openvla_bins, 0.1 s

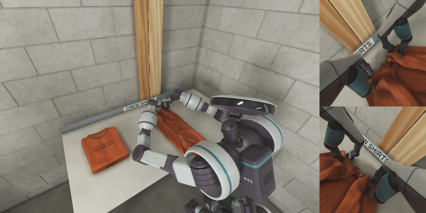R 59 26 1576, -2 79 61, -78 -39 48, 4, tips 23 50 150, 30 74 153, 6 75 153. L -75 83 1497, -2 79 61, 24 59 -77, 3, tips 23 -51 149, 30 -74 153, 6 -76 152. Base. Camera 1004, 2 -79 -61

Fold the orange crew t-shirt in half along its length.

129 128 128 128 128 128 0 129 130 128 128 127 127 128 127 127 128 129 127 128 128 128 0 129 127 128 129 129 128 128 129 128 128 128 128
